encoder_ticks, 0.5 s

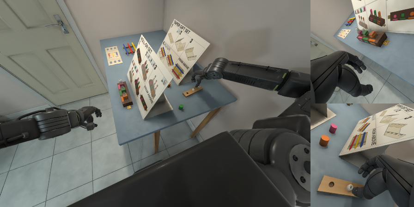R joints 111 90 -127 113 55 -50 53, 465 -444 80, -1 0 -100, 97 -26 -1, 32, tips 12 17 105, 20 62 105, 5 62 105, -8 33 55, -18 33 50. L joints 108 55 -125 137 43 -56 80, 423 140 99, 0 0 -100, -94 33 0, 36, tips 13 -15 104, 20 -63 105, 6 -63 105, -8 -34 55, -18 -32 50. Torso joints 720. Base. Camera 119 -29 540, 53 -22 -82, -38 -92 0
3315,3073,606,3332,2669,1485,2647,32,12,17,105,20,62,105,5,62,105,-8,33,55,-18,33,50,3273,2674,630,3610,2532,1409,2957,36,13,-15,104,20,-63,105,6,-63,105,-8,-34,55,-18,-32,50,720,0,0,2048

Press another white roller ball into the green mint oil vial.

3285,3069,590,3318,2636,1529,2671,32,12,18,105,20,61,105,5,61,105,-8,33,55,-18,33,50,3273,2674,630,3610,2532,1408,2957,36,13,-15,104,20,-64,105,6,-63,105,-8,-34,55,-17,-32,50,720,0,0,2048
